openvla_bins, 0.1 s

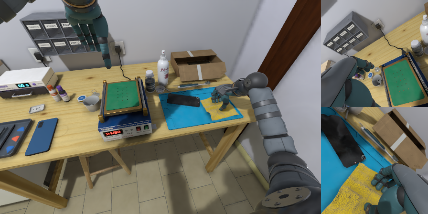R 273 -12 651, 5 70 71, -27 -68 68, 38, tips 15 20 124, 21 76 125, 4 72 125, -12 70 122, -28 72 109. L -153 -144 376, 0 71 70, 40 65 -65, 96, tips 15 12 123, 21 -106 124, 4 -106 125, -13 -107 122, -28 -104 102. Camera 1224, 0 -71 -71

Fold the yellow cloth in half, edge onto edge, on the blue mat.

128 126 130 128 128 128 67 128 127 129 128 128 129 128 128 128 128 128 128 128 127 128 128 128 128 128 128 128 255 128 128 128 128 128 128 128 128 128 128 128 128 128 128 128
